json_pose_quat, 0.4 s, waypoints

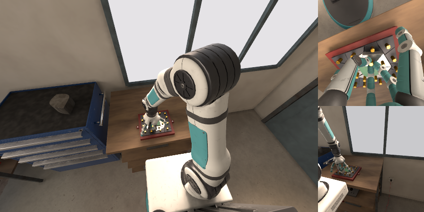R 412 156 78, 0 -1 -100, 96 29 0, 6, tips 0 -11 146, 90 -29 145, 7 9 147, -7 9 147, -90 -29 145. Base. Camera 16 176 804, 61 -10 -79, -16 -99 0
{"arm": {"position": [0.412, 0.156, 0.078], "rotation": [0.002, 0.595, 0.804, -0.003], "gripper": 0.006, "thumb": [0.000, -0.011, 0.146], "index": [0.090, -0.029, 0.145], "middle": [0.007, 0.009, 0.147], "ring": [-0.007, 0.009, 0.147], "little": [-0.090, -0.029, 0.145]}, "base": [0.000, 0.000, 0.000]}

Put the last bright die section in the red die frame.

{"arm": {"position": [0.417, 0.157, 0.078], "rotation": [0.000, 0.601, 0.799, 0.000], "gripper": 0.000, "thumb": [0.000, 0.004, 0.137], "index": [0.089, -0.029, 0.145], "middle": [-0.002, -0.003, 0.138], "ring": [0.002, -0.002, 0.139]}}
